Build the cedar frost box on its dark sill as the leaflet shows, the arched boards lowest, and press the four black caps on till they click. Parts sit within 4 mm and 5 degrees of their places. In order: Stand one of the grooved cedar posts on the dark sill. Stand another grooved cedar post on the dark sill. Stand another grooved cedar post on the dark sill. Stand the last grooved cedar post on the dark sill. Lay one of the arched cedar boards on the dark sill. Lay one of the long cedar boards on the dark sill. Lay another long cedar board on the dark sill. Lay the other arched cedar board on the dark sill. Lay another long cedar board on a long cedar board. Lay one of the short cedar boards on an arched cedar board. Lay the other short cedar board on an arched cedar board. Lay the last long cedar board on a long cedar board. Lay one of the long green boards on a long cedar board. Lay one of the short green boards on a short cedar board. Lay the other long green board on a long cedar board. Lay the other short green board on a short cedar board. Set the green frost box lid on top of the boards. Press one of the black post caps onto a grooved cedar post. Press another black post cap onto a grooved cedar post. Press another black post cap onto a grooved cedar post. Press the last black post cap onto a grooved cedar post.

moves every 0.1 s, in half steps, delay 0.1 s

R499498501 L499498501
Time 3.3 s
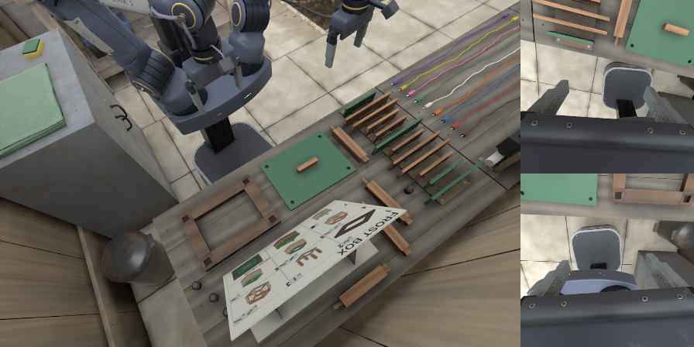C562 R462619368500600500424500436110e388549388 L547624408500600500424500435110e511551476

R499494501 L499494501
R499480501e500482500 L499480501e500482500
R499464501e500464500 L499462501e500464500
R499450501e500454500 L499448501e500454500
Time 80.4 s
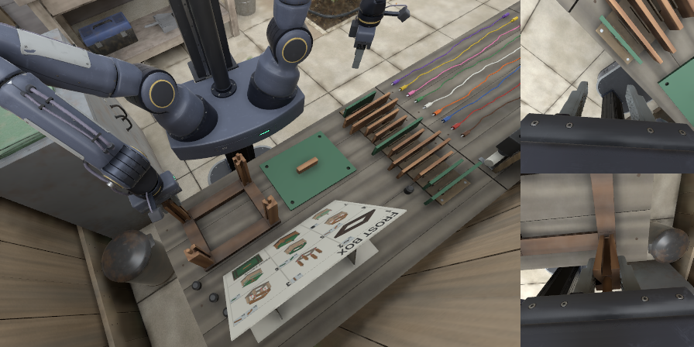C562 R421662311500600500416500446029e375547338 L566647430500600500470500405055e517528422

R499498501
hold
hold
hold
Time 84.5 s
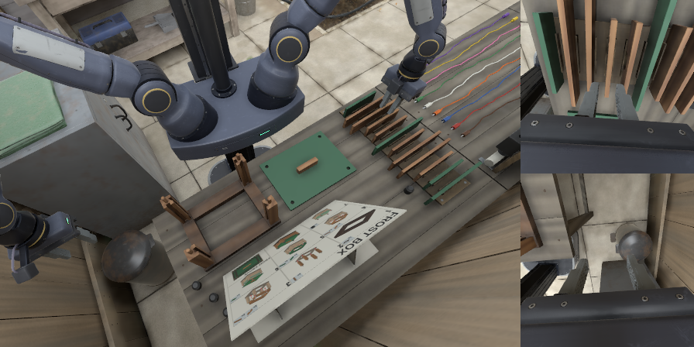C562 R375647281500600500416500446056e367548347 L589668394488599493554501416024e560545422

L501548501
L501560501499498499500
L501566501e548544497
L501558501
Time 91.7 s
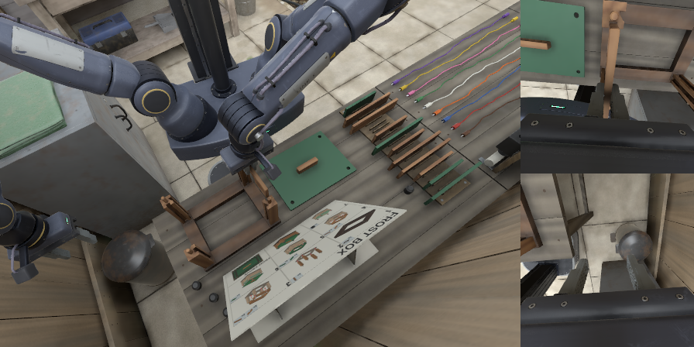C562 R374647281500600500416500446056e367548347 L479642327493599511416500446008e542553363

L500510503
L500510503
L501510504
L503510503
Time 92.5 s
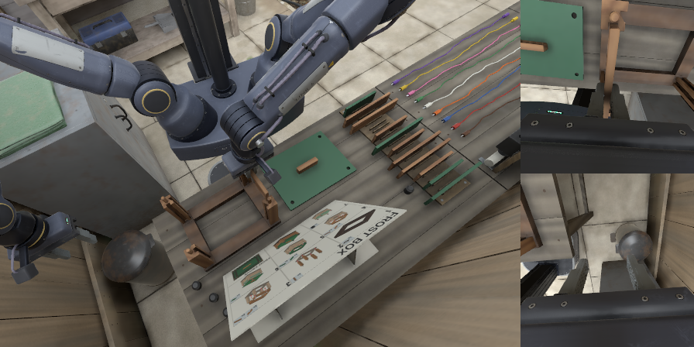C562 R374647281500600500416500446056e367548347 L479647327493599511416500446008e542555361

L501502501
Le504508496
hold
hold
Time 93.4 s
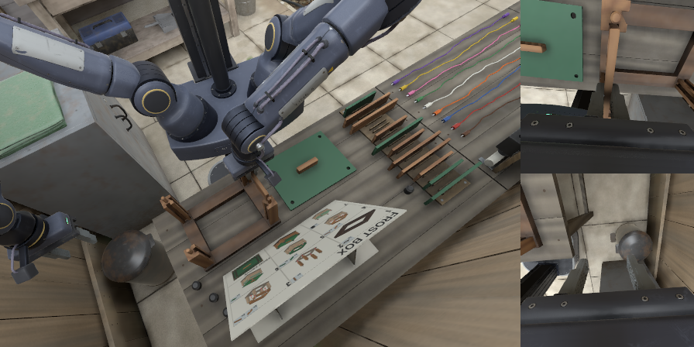C562 R374647281500600500416500446056e367548347 L479650328493599511416500446008e542557359

L501564504
L503564503
L501566501e495536467
L500566503e495538467
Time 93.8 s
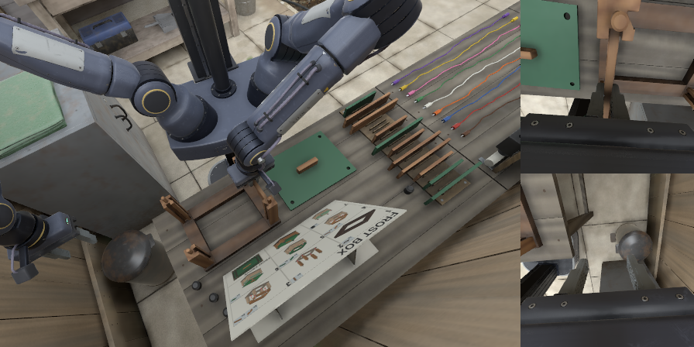C562 R374647281500600500416500446056e367548347 L479663328493599511416500446008e541562353

L501564504e492536470
L501562504e490534471
L501548501
L501538501
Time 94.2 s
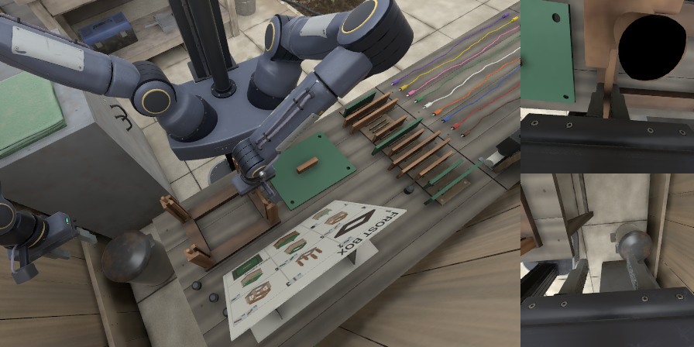C562 R374647281500600500416500446056e367548347 L479676328493599511416500446008e539569347

L500522503
L500512503
hold
L501500501
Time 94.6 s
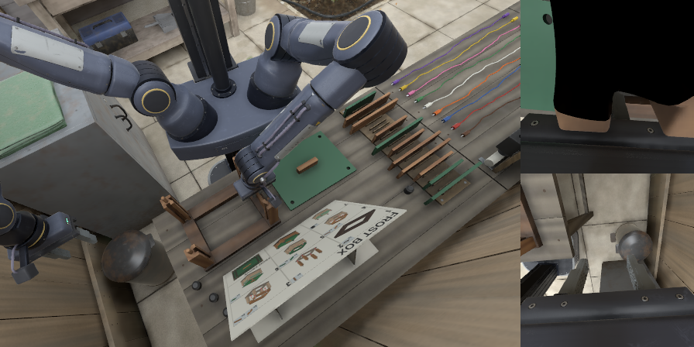C562 R374648281500600500416500446056e367548347 L479682328493599511416500446008e538572344

hold
hold
L501500501500500500516
hold
hold
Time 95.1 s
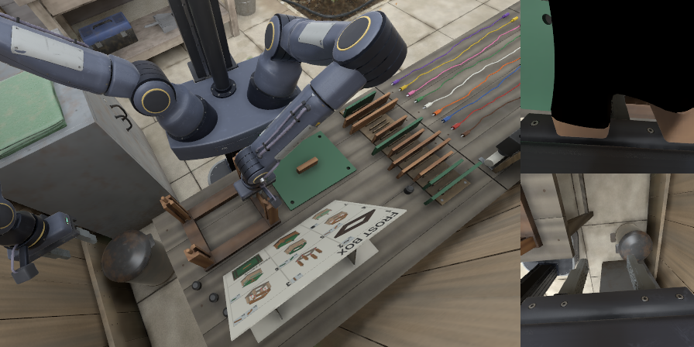C562 R374647281500600500416500446056e367548347 L479682328493599511416500446009e538573344

hold
hold
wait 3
L500482503
L500462503
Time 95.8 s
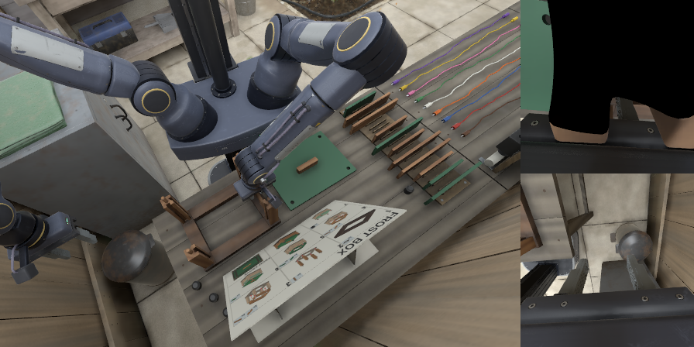C562 R374648281500600500416500446056e367548347 L479682328493599511416500446024e538573344

L503434503
L507412507500502500500e522456542
L520404517501510499500e531454553
L537410532503518500500e539456559
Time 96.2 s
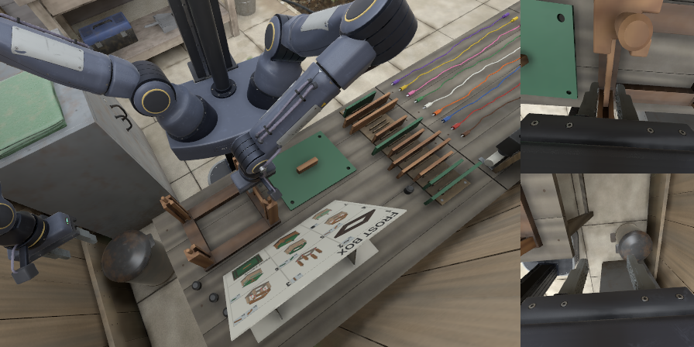C562 R374648281500600500416500446056e367548347 L480667328493599511415500447024e540566350

L557424545506526500500e547460568
L572436556506534500500e553464576
L584446564507538499500e552468585
L588454568506538497500e549470590
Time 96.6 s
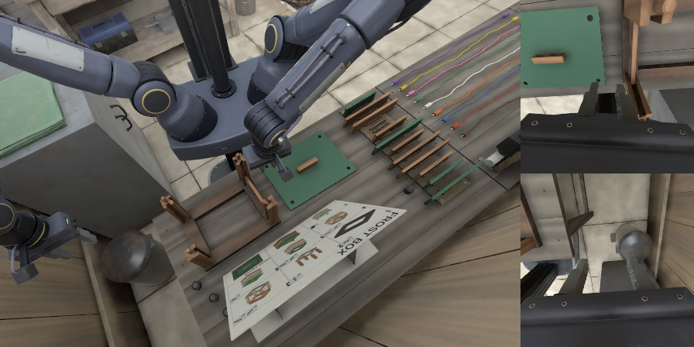C562 R374648281500600500416500446056e367548347 L492652337495599515406501465024e550557364

L593464570506536497500
L594470571506536497500
L597476572507536499500
L595480570507534499500e513472607
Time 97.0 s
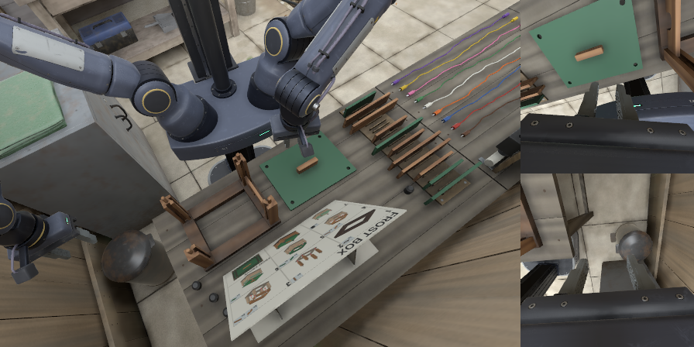C562 R374647281500600500416500446056e367548347 L511645351502598519400503491024e559550385

L595486570504532499500e499472606
L595490570504532499500e482468605
L597496572506532497500e461466597
L595500570506532497500
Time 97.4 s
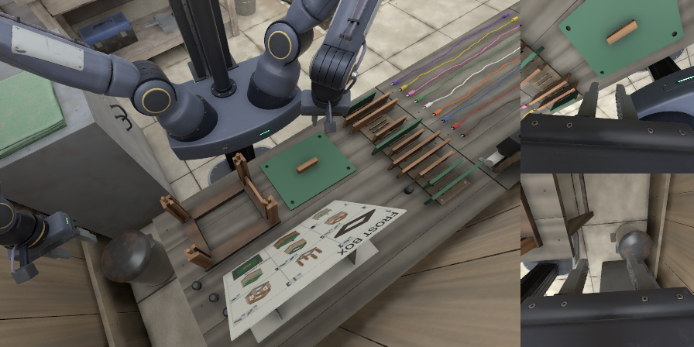C562 R375647281500600500416500446056e367548347 L531642365507597522401504514024e559543408

L598502570506534497500
L596506567504534499500
L594512569504534499500
L597514569504534499500
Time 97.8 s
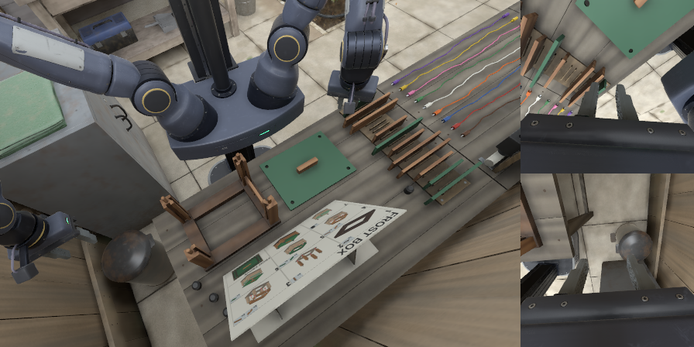C562 R374647281500600500416500446056e367548347 L552644379513596523407503537024e545536423

L596518567506534497500
L596524567506534497500
L596532567506536497500
L594536566504538499500
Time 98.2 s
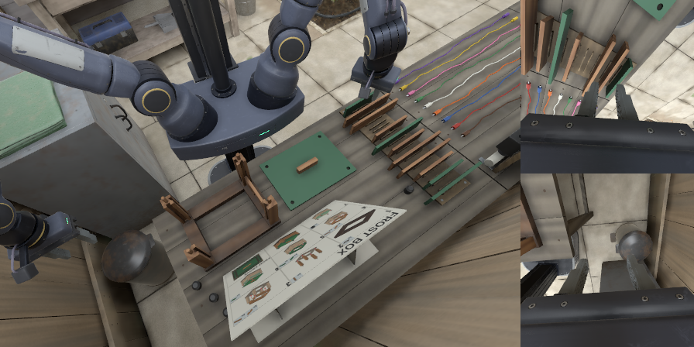C562 R374647281500600500416500446056e367548347 L571648392519595523419502559024e538533425

L587542561503538497500
L583546560504538496500
L571552552506534497500e560534524
L555552537504526499500
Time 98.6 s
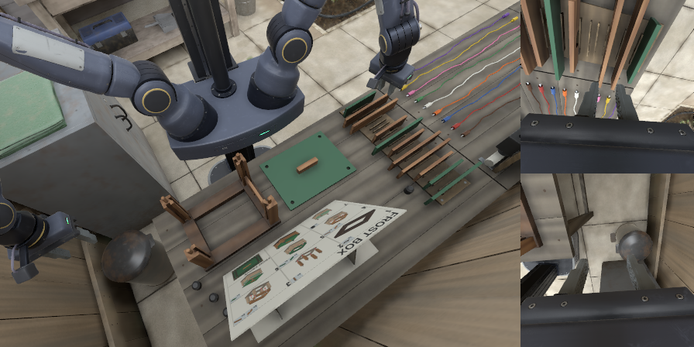C562 R375647281500600500416500446056e367548347 L589657405526594521437500578024e545536427

L533542522501518499500
L517530509
L506514503
hold
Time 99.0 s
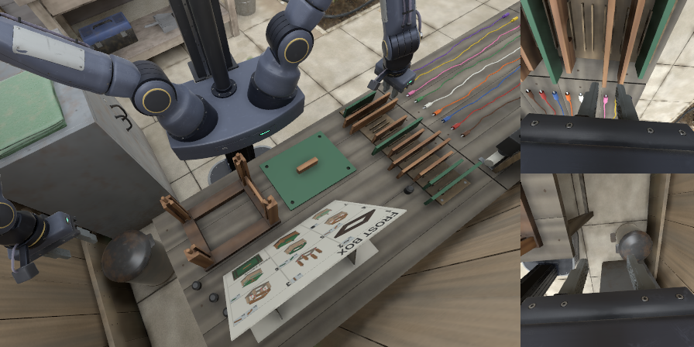C562 R375647281500600500416500446056e367548347 L595665409528594519446499584024e555543431

hold
L499500501
hold
L499502501
L500516500
L501536499
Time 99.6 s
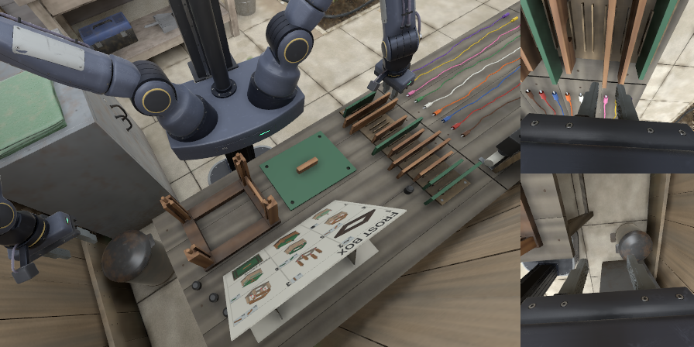C562 R375647281500600500416500446056e367548347 L595666409528594519446499584024e555543431

L503558500499502499500
L503574500
L500576500e567570515
L500572500
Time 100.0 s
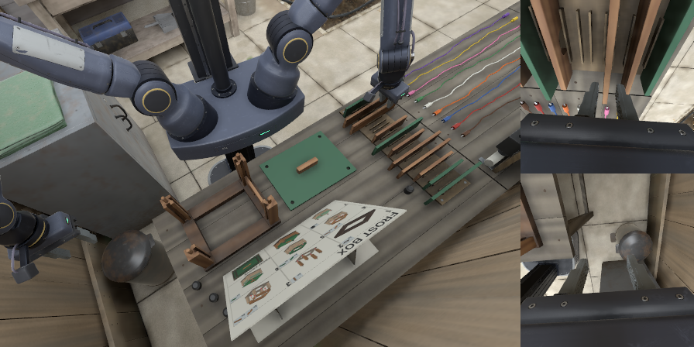C562 R375647281500600500416500446056e367548347 L596678408529594518447500585024e566552432

L500552503
L499530501
L499512501
hold
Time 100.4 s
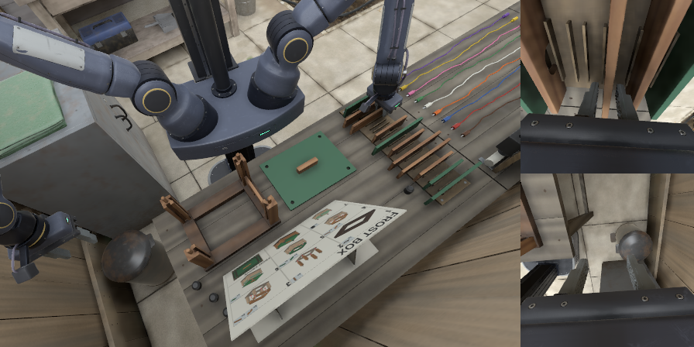C562 R375647281500600500416500446056e367548347 L596688408529594518447500585024e575563433

hold
L500498503500500500476
hold
hold
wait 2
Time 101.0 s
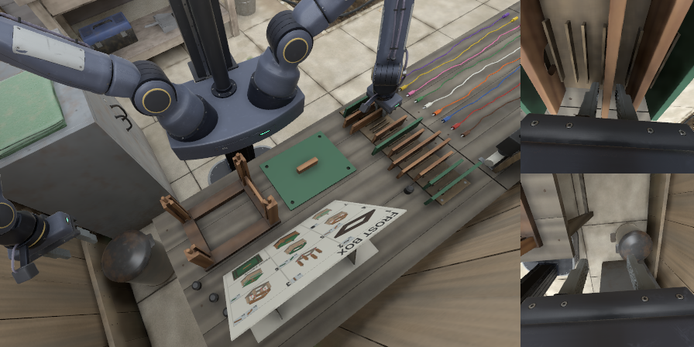C562 R375647281500600500416500446056e367548347 L596688409529594518447500585016e575564433

hold
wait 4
L499500499
hold
L497500500
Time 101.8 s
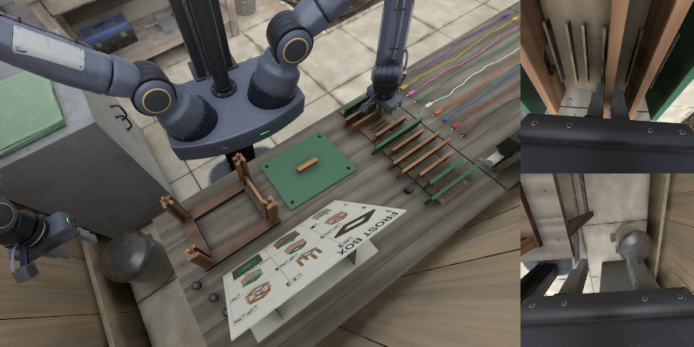C562 R375647281500600500416500446056e367548347 L596688408529594519447500585008e575564433

hold
L499500501
L500498500
L500484500
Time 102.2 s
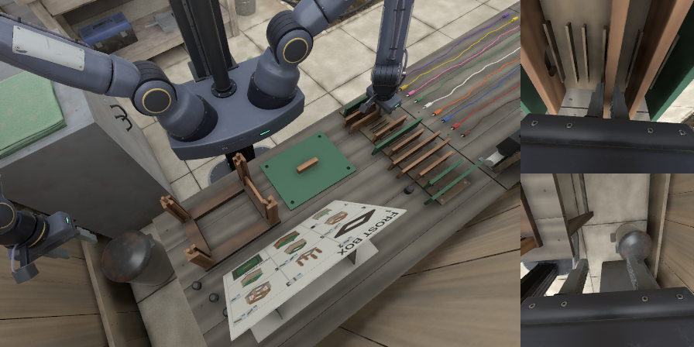C562 R375647281500600500416500446056e367548347 L595688408529594518447500585008e575564433

L499466501
L493438498
L485420489
L470412473
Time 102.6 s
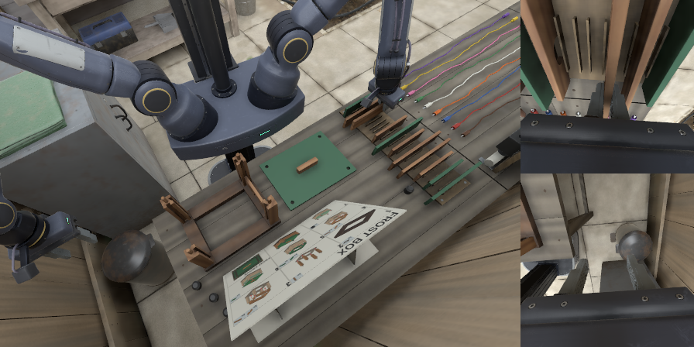C562 R375647281500600500416500446056e367548347 L595679408529594518447500585008e570557432

L454420461
L440428449
L432438440
L427448437e463474485
